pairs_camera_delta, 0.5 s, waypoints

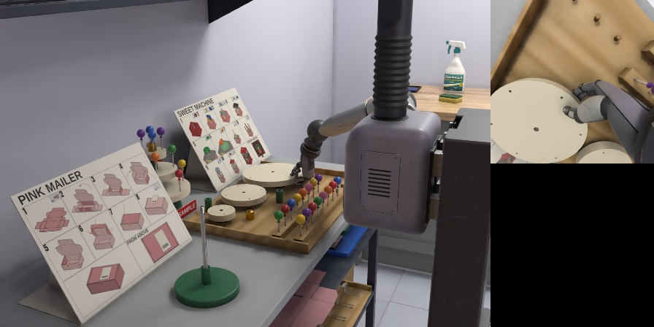R 158 37 1819, -64 29 71, 39 92 -2, 14, tips 13 39 103, 20 65 105, 5 65 105, -8 34 50. Base. Camera 676, -3 -95 -32

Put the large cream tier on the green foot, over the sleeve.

position x=+2 y=-49 z=-21 rotation rx=+15.1 ry=-5.9 rz=+16.1 grip=-13 thumb thumb_x=+3 thumb_y=+23 thumb_z=-13 index index_x=-1 index_y=-13 index_z=-2 middle middle_x=+0 middle_y=-17 middle_z=-5 ring ring_x=+0 ring_y=+2 ring_z=-3 | base forward=+0 left=+0 turn_left=+0.0
